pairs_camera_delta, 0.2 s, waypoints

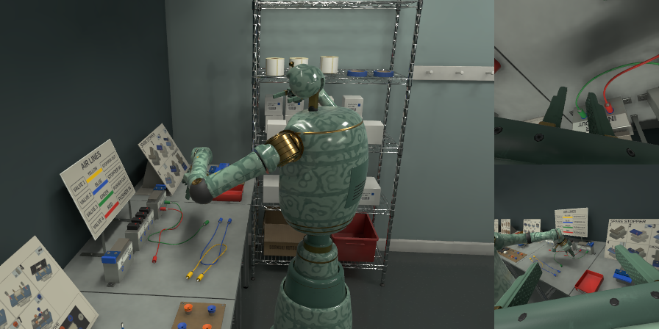R 176 -330 2038, -83 33 -44, -54 -30 79, 110. L -246 136 1808, -28 81 51, -68 21 -71, 30. Base. Camera 834, 0 -94 -34

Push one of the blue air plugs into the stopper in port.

R: position x=+0 y=+0 z=+0 | L: position x=+43 y=+16 z=-22 rotation rx=-0.5 ry=+18.5 rz=+4.8 | base forward=+0 left=+0 turn_left=+0.0
